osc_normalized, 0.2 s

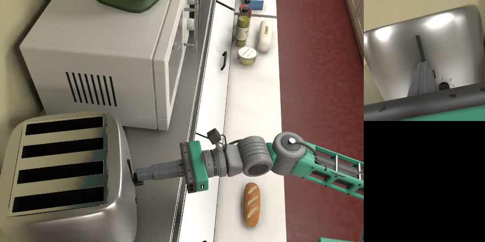R 731 51 611, 96 28 -7, 29 -96 0, 0. Camera 576 501 1328, 9 -65 -75, -99 -14 0

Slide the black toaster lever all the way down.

[-0.003, -0.001, -0.001, 0.000, 0.000, 0.000, 1.00]
